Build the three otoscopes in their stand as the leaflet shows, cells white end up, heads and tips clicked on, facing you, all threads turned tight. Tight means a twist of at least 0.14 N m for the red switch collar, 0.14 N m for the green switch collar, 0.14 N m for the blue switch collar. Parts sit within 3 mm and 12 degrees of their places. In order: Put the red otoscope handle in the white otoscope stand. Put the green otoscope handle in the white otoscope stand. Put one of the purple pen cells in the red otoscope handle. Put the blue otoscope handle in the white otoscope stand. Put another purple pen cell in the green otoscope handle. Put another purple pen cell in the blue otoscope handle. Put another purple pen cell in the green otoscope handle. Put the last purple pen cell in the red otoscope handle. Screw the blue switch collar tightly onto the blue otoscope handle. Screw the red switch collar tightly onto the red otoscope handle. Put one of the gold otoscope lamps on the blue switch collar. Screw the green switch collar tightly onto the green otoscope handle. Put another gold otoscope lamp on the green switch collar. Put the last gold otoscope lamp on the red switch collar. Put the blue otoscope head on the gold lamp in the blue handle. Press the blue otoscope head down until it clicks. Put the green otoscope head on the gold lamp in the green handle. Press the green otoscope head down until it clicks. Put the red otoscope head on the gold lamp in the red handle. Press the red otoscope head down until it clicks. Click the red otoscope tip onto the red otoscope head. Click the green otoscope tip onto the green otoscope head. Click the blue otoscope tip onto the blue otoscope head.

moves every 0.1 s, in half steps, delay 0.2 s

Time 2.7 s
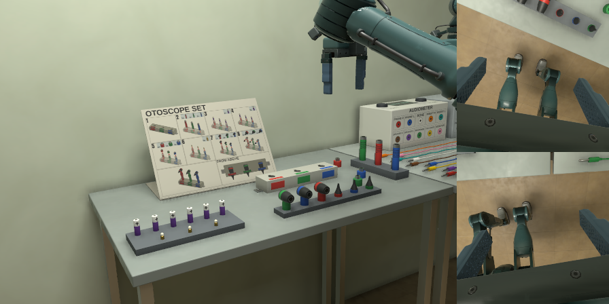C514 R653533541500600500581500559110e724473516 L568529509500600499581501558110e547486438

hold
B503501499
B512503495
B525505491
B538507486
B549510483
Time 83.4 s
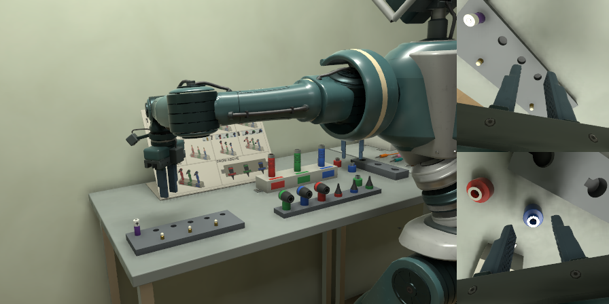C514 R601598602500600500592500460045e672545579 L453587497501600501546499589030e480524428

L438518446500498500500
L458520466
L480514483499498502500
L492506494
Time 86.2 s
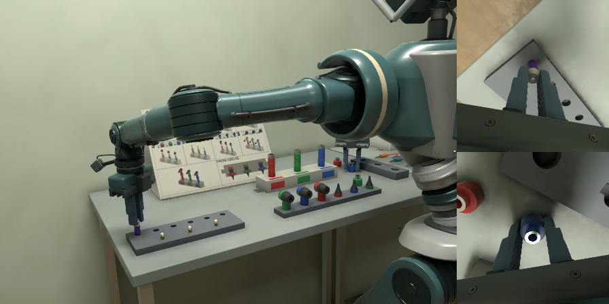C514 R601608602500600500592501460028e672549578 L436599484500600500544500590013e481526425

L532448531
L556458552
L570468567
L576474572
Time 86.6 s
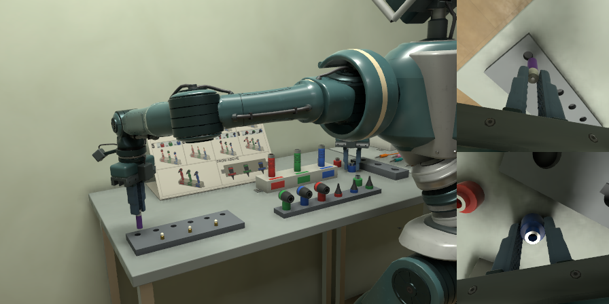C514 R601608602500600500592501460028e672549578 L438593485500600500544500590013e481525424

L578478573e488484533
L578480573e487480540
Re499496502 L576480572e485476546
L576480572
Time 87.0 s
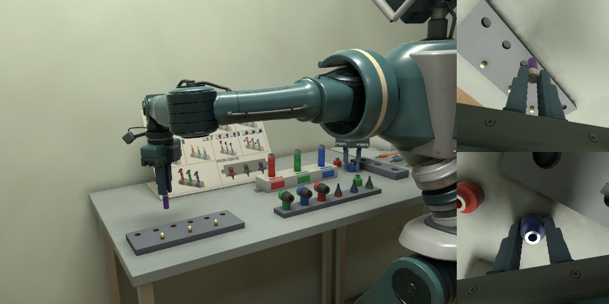C514 R601608602500600500592500460028e672549578 L455585501500600499544501590013e479524429

L575478573
L578480573
L576478572
L576478572
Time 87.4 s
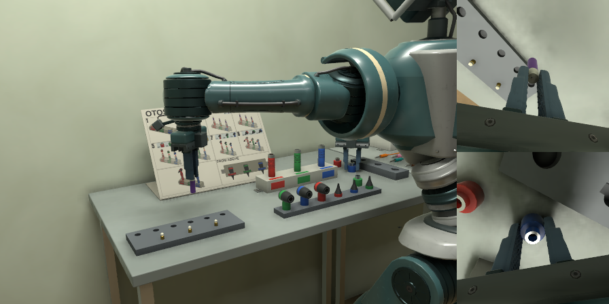C514 R601608602500600500592500460028e672548578 L471581516500600499544501590013e477519441

L578480573e500474577
L576480572e506470582
L575478573e511472583
L575478573e517474585
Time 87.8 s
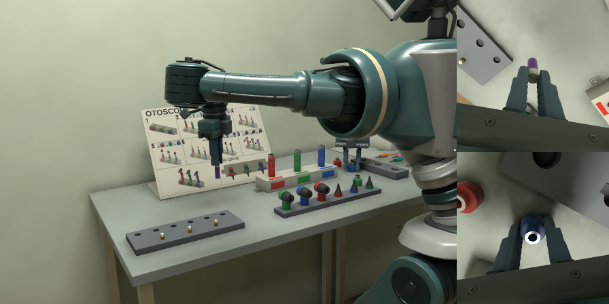C514 R601608602500600500592500460028e672548578 L488577531500600499544501590013e476514457

L578480573
L578478573
L576478572
L575480571
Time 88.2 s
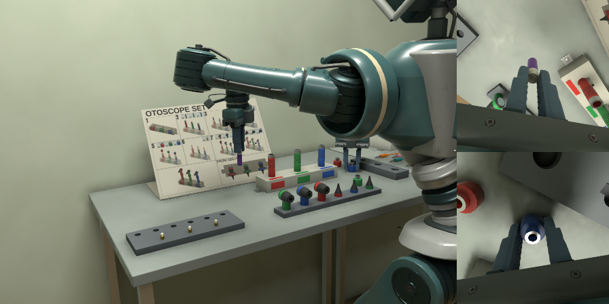C514 R601608602500600500592500460028e672548578 L502573544500600499544501590013e479508475

L575482571
L571486565
L550504547e535494551
L526522525
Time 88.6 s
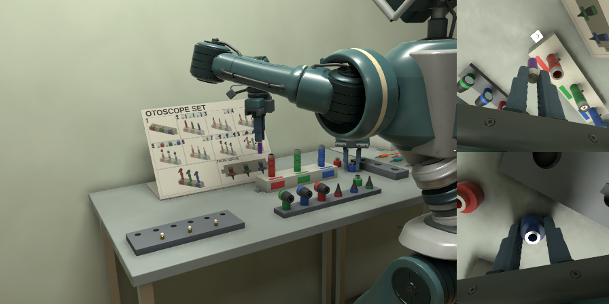C514 R601608602500600500592500460028e672548578 L518569559500600499544501590013e487506493

L510520510
hold
hold
hold
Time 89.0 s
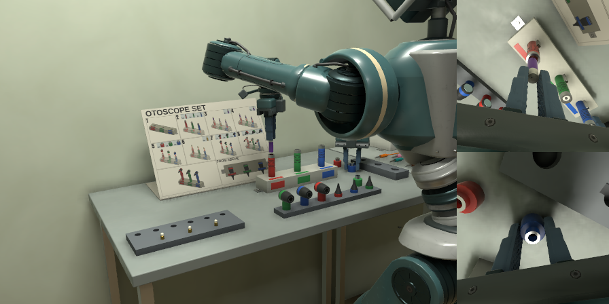C514 R601608602500600500592500460028e672548578 L528571567500600499544501590013e493506501

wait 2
L499502502498500499500
L499508502
L500512500
L500514500
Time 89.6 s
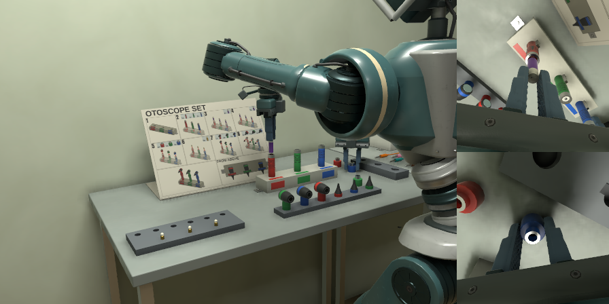C514 R601608602500600500592501460028e672548578 L527571568500600499544501590013e493506501

L500514500
hold
hold
hold
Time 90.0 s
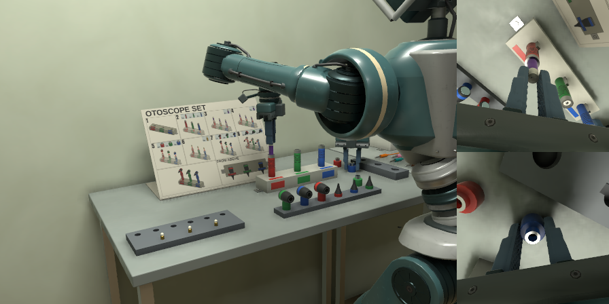C514 R601608602500600500592501460028e672548578 L527574568500600499544501590013e493507502

L500516500
L500534500
L500542500
L500534500
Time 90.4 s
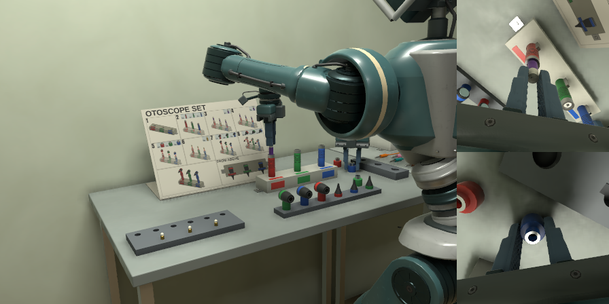C514 R601608602500600500592501460028e672548578 L527575568500600499544501590013e492508502

L498520499
L500508500500500500517
hold
L500500500
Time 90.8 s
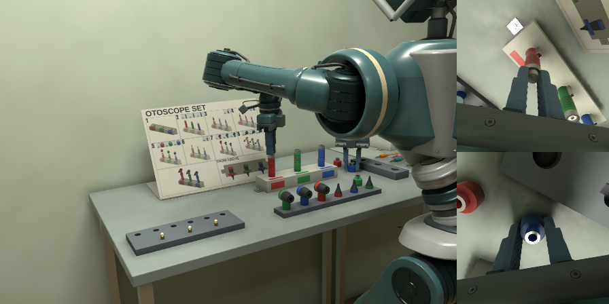C514 R601608602500600500592501460028e672548578 L527582568500600499544501590013e492511503

hold
hold
hold
R494480498 L498476493500500500496
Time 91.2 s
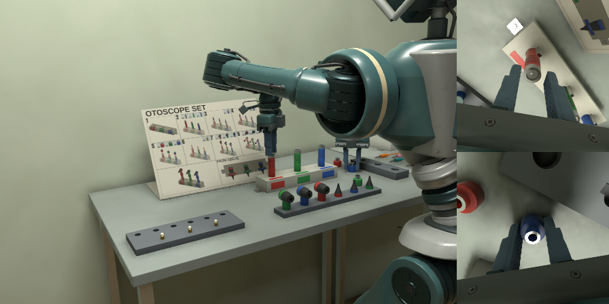C514 R601608602500600500592501460028e672548578 L527582568500600499544501590030e492512503

R486458495 L490458480
R471438489 L471470451
R459430482 L454500421
R447424478 L446520405e449502407
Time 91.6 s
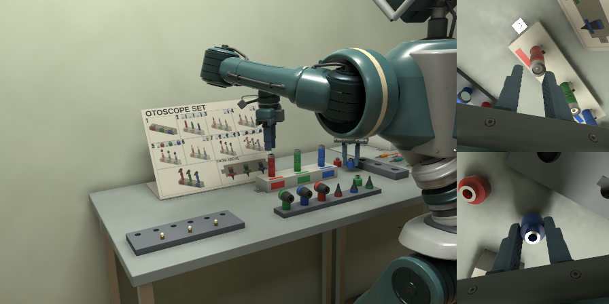C514 R599602601499600500592501460028e671547579 L526577565500600499544501590026e491509500

R442424477 L446526402500500500500
R442424477 L448528402
R442428477 L446528402500500500500
R436438475 L446528402
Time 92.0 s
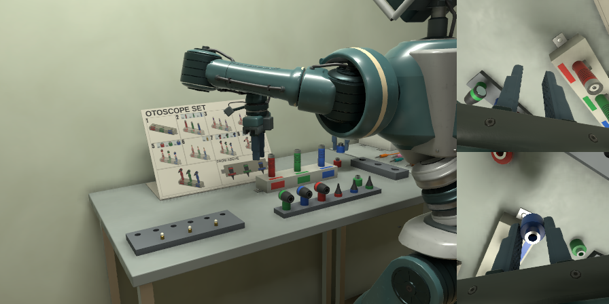C514 R588586597500600500592501460028e662542582 L515581545500600499544500590026e481510482

R435454474e435462504 L446528402
R445480477e447470501 L446528402
R464500485 L447526403
R480506493 L447526403
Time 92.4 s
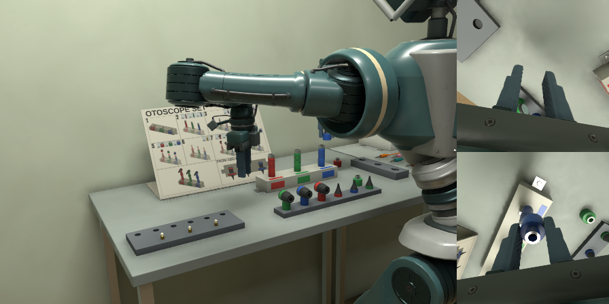C514 R574575591500600500592500460028e649535583 L503587525501600500544500590026e476515459

L447528403
L447530403
L451530409
L463530430
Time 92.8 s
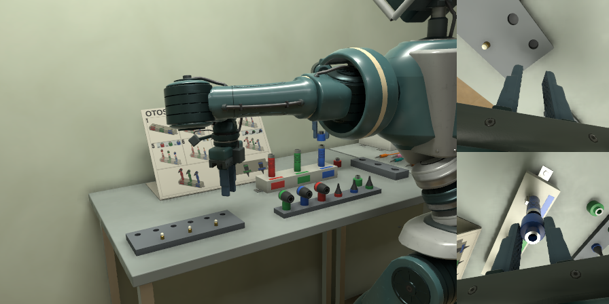C514 R571575590500600500592500460028e644533583 L493591507501600500544500590026e478522434

L473528452
L485518476e515514476
Le505512494
L499500502502500501500
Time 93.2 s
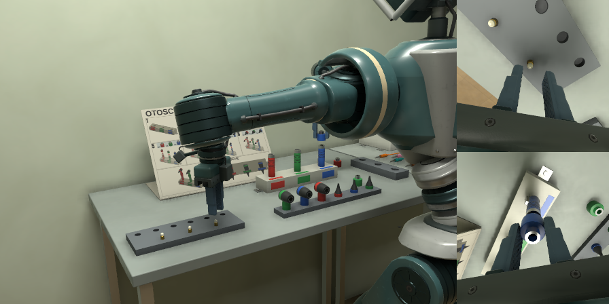C514 R571575590499600500592501460028e644533583 L484598492501600500544500590026e485527418

hold
hold
R500512500
R503524500502500501500
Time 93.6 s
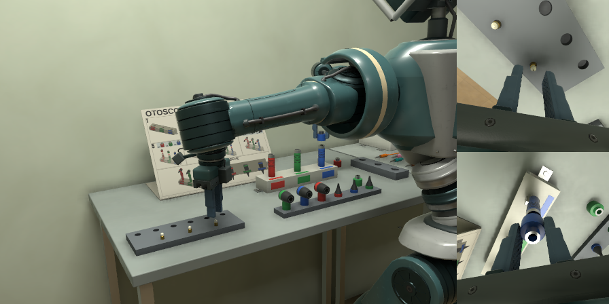C514 R571575590499600500592501460028e644533583 L484598491500600500544500590026e486529416

R503524500
R500514500
R500510500
R500510500
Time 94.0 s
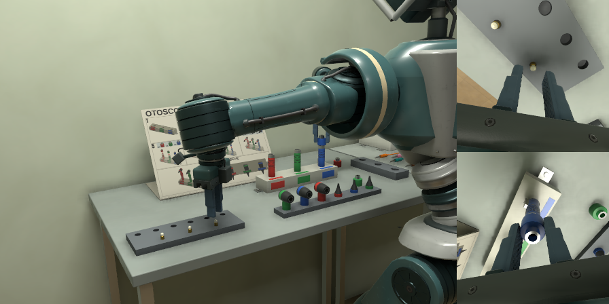C514 R571579590499600501592501460028e645535582 L484598491500600500544500590026e486529417

R500514500
R500518500
R501518498
hold
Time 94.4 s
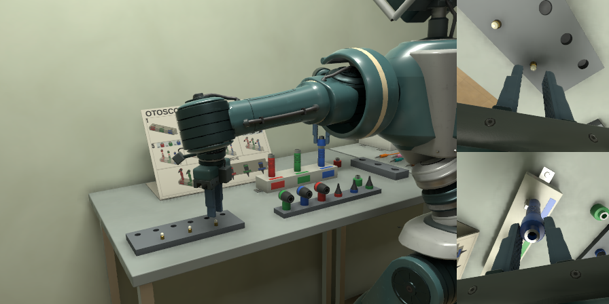C514 R571580590498600501592502460028e645536582 L484598491500600500544500590026e485529417

hold
R500508500497546500500
R500508500497592500500
R500508500499612502500
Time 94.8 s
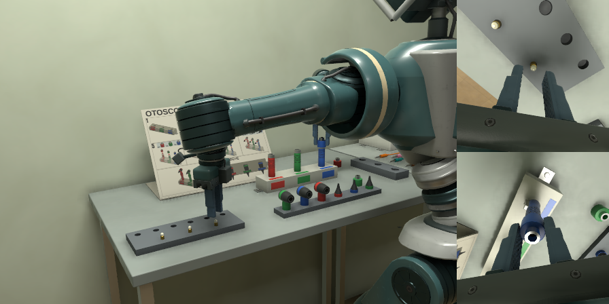C514 R571581590499600501592502460028e645536582 L484598491500600500544500590026e485529417

R499508502499614502500
R500508503499616502500
R500508503499616502500
R502506501499614502500
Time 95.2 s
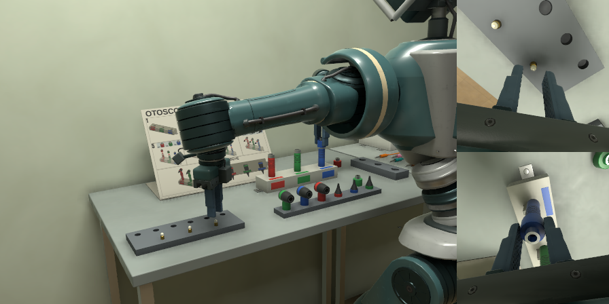C514 R571581590499600500533501406028e645538582 L484598491500600500544500590026e485529417

R500506500499614502500
R500506500498614499500
R500506500498616499500
R502506501499614502500e504500501
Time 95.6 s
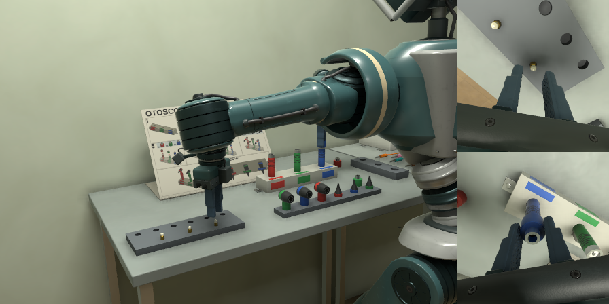C514 R571581590498600501453500412028e645540582 L484598491500600500544500590026e485529417

R502506501499614502500
R502506501497616500500
R500506500497616500500
R501504498499614502500e504498501
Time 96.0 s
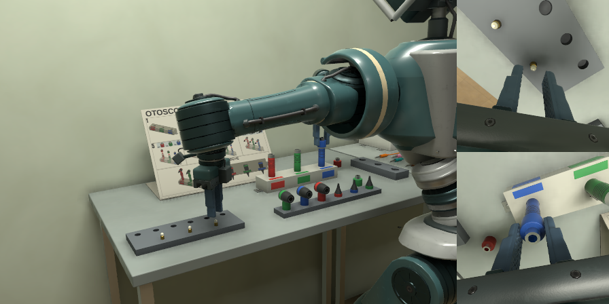C514 R571581591499600501407499464028e645541581 L484598491500600500544500590026e486529417

R501504498499614502500
R500504500499616502500 L500500500
R500504500499616502500
R500504500499614502500e501508498
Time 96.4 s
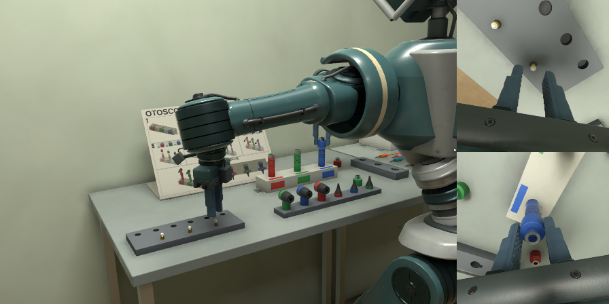C514 R571581590499600500415499553028e645541581 L484598491500600500544500590026e486528417

R500504500499606502500
R500504500500570500500
hold
R500504500500506500500
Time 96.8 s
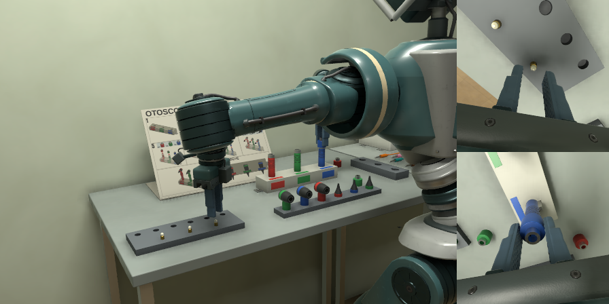C514 R572581590499600500475500597028e645543581 L484598491500600500544500590026e486529417

hold
hold
R499504502500500500510
R499504502500500500508
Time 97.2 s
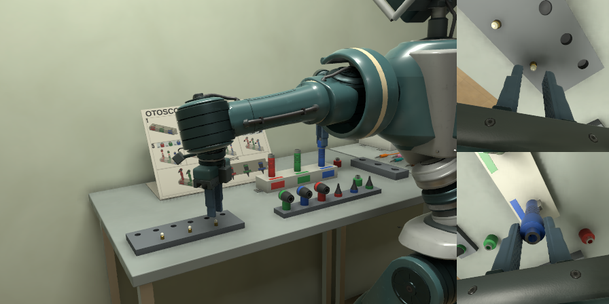C514 R571581590499600500481500598028e644543581 L484598491500600500544500590026e486529417

hold
hold
R500498500502492501500
R500498500502454501500
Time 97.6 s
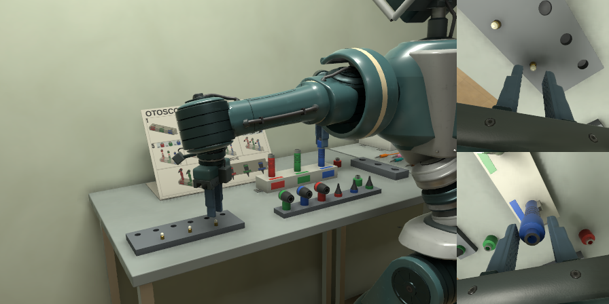C514 R571582590499600500481500598036e644543581 L484598491500600500544500590026e486529417

R500500500500412500500
R500500500501390498500
R500500500501386498500
R500500500500386500500
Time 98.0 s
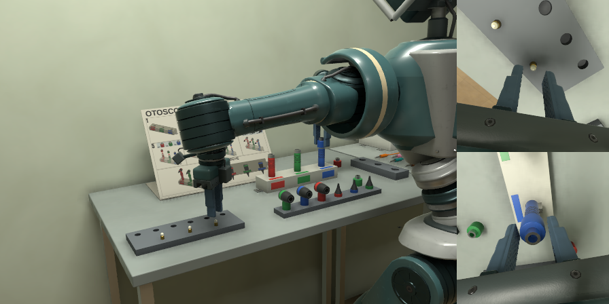C514 R571582590499600500442499582036e645542581 L484598491500600500544500590026e486529417

R500500500500386500500
R500500500501386498500
R500498500503386500500
R500500500500386500500
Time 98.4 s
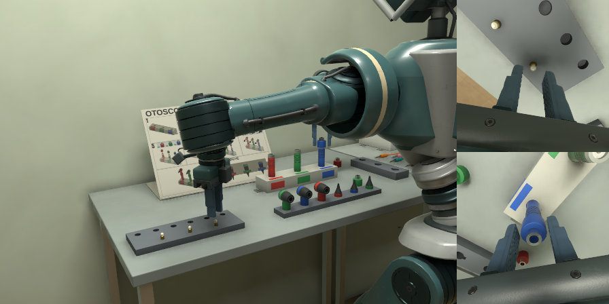C514 R571582590499600500401499513036e645539582 L484598491500600500544500590026e486529417

R500500500500386500500
R500500500501386498500
R500500500501386498500
R500500500500386500500
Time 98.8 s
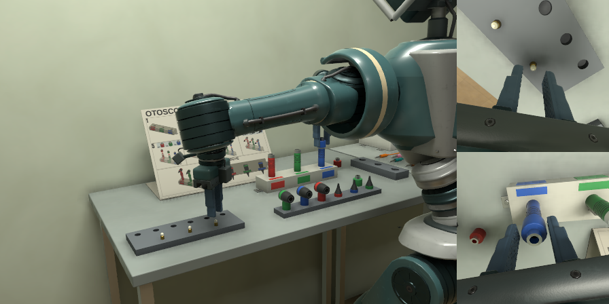C514 R571582590499600500424499435036e646537582 L484598491500600500544500590026e486529417

R500500500500386500500
R500500500502386501500
R500500500500386500500
R500500500501386498500
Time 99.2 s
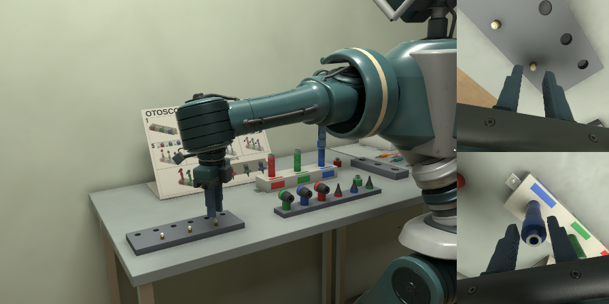C514 R571582590499600500496500400036e646535583 L484598491500600500544500590026e486529417

R500500500501386498500
R500500500500384500500
R500500500500384500500
R500500500500386500500
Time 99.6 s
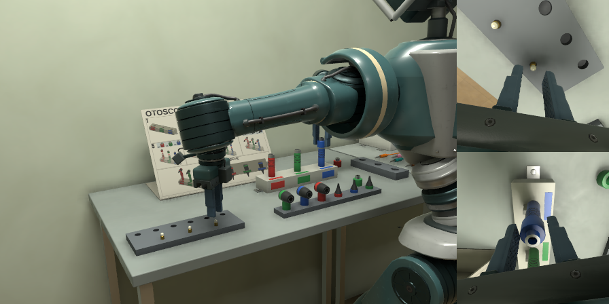C514 R571582590499600500571501429036e646533583 L484598491500600500544500590026e486529417

R498500499501386498500
R500500500503386500500
R500500500500386500500
R500500500500386500500
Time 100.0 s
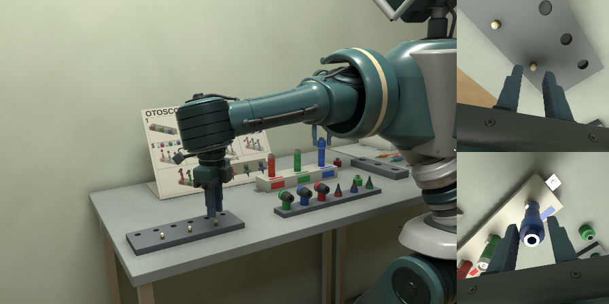C514 R571582590499600500600501505036e646532583 L484598491500600500544500590026e486529417

R500500500501386498500
R500500500501386498500
R500500500500392500500
R500500500500432500500
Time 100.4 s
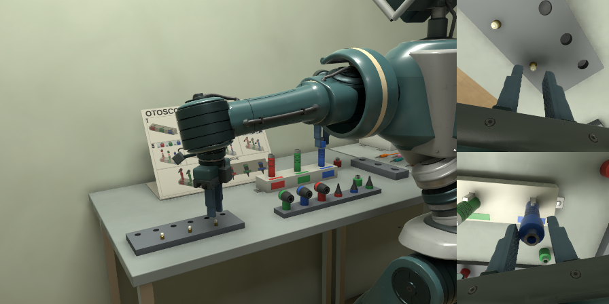C514 R571582590499600500564500577036e646531583 L484598491500600500544500590026e486529417

hold
R500500500500496500500
R500502500500500500487
hold
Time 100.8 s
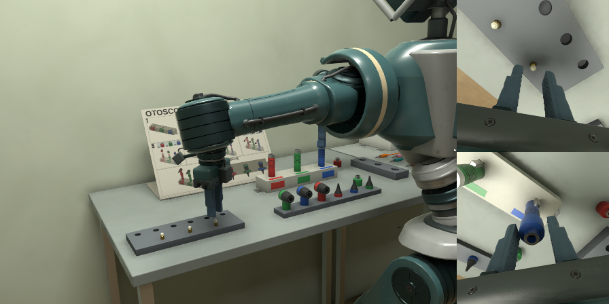C514 R571582590499600500529500596036e646530583 L484598491500600500544500590026e486529417

hold
hold
R500500500500508500500
R500500500500546500493
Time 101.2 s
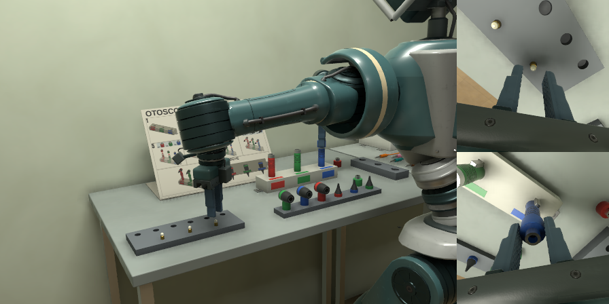C514 R571582590499600500528500596028e646530583 L484598491500600500544500590026e486529417

R500500500500588500500
R500500500500610500500
R500500500499614502500
R500500500499616502500
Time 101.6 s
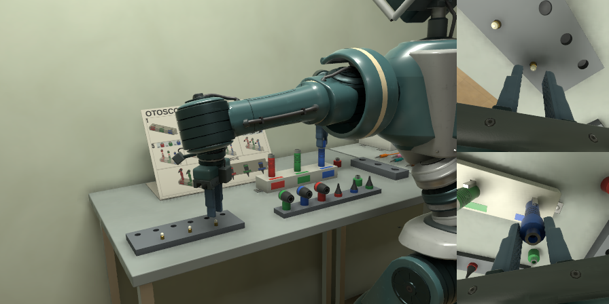C514 R571582590499600500565500576028e646530583 L484598491500600500544500590026e486529417

R499500502499616502500
R499500502499616502500
R499500502500616503500
R500500500502616501500
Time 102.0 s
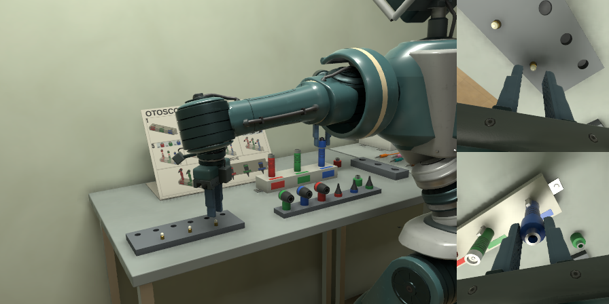C514 R571582590499600500600501503028e646532583 L484598491500600500544500590026e486529417

R500500500500614503500
R499500502500616503500
R499500502499616502500
R499500502500614500500
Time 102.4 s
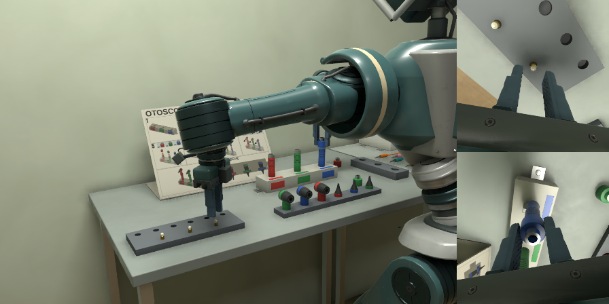C514 R571582590499600500569501428028e646533583 L484598491500600500544500590026e486529417

R499500502502614501500
R499500502502616501500
R499500502502616501500
R500500500502616501500
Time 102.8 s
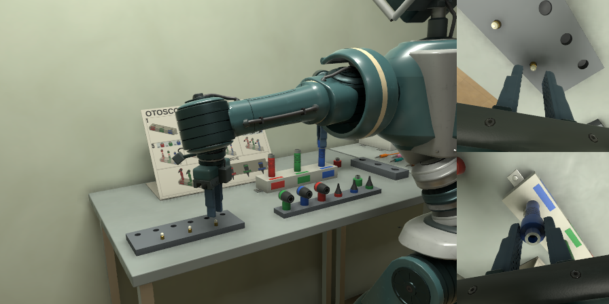C514 R571582590499600500494500400028e646534583 L484598491500600500544500590026e486529417

R502500501502614501500
R502500501500614500500
R502500501500616500500
R500500500500616500500
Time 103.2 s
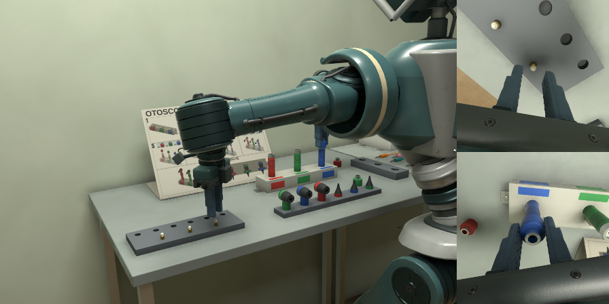C514 R571582590498600500422499438028e646536582 L484598491500600500544500590026e486529417

R500500500500616500504
R500500500500614500500
R500500500499614502500e498518496
R500500500499616502500
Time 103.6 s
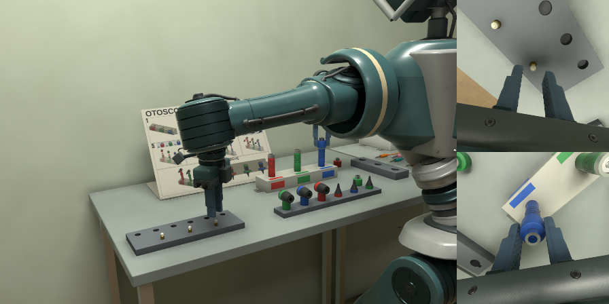C514 R571582590499600501400498506028e646538582 L484598491500600500544500590026e486529417

R500500500497616500500
R500500500497614500500
R500500500500606500500
R498500499500570500500
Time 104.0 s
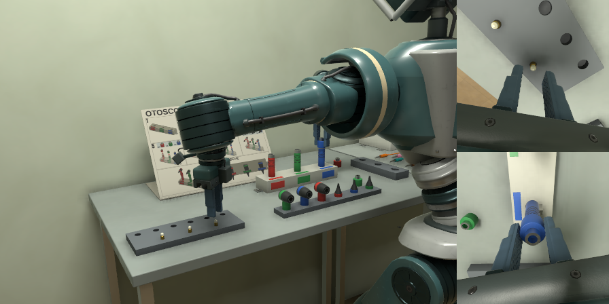C514 R571582590499600500446499584028e645542581 L484598491500600500544500590026e486529417

hold
hold
hold
R500500500500500500510
